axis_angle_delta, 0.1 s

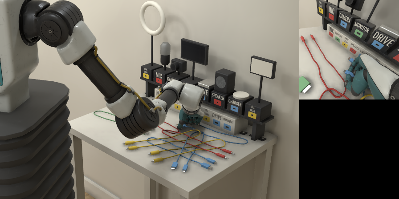R 478 -422 -3, 5 30 -95, 98 -19 0, 1, tips 18 34 106, 19 57 108, 6 43 70, -10 40 62, -21 39 56. Base. Camera -1067 -713 809, 88 24 -41, 26 -96 1

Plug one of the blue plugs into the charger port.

position: 0.1 0.0 1.6; rotation: 0.10 -0.01 -0.99 3.1; gripper: 0.0; thumb: 0.3 2.1 -1.4; index: 0.5 -2.0 -1.5; middle: 0.0 0.0 -0.3; ring: 0.0 0.0 -0.3; little: 0.0 0.0 -0.1
base: 0.0 0.0 0.0
